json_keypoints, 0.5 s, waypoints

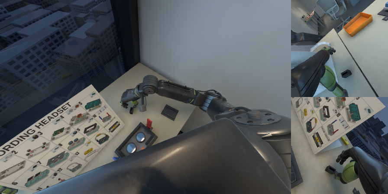R 377 -34 79, 1 0 -100, 45 89 1, 30, tips 15 25 124, 24 69 125, 6 69 125, -10 40 66, -22 39 60. L 229 542 76, 2 0 -100, 88 48 1, 96, tips 15 35 107, 21 -129 108, 4 -130 109, -12 -130 105, -30 -122 87. Base. Head -20 58. Camera 86 -21 622, 50 -18 -85, -34 -94 0
{"right": {"points": [376.7, -35.0, 199.2, 366.1, -56.5, 79.0, 388.6, -12.4, 79.3], "thumb": [15.1, 24.5, 124.2], "index": [23.8, 68.9, 125.0], "middle": [6.2, 69.2, 124.7], "ring": [-9.8, 40.2, 66.0], "little": [-21.6, 39.2, 59.9]}, "left": {"points": [227.2, 541.3, 196.3, 279.9, 569.5, 77.2, 178.2, 513.7, 75.5], "thumb": [15.1, 35.4, 107.2], "index": [21.2, -128.9, 107.7], "middle": [4.3, -129.6, 108.6], "ring": [-12.2, -130.1, 105.0], "little": [-29.9, -122.3, 86.8]}, "base": [0.0, 0.0, 0.000], "head": [-0.347, 1.010]}

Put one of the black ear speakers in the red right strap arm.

{"right": {"points": [376.1, -33.5, 156.3, 365.1, -56.2, 36.4, 387.9, -12.2, 36.2], "thumb": [15.3, 24.5, 124.2], "index": [23.7, 69.0, 125.0], "middle": [6.2, 69.3, 124.7], "ring": [-9.8, 40.2, 65.5], "little": [-21.7, 39.4, 59.3]}, "left": {"points": [227.2, 541.2, 196.4, 279.9, 569.4, 77.2, 178.2, 513.6, 75.6], "thumb": [15.0, 35.9, 106.4], "index": [21.2, -128.9, 107.8], "middle": [4.0, -129.5, 109.0], "ring": [-12.2, -129.5, 105.6], "little": [-30.6, -124.1, 84.6]}, "base": [-0.1, 0.0, 0.000]}
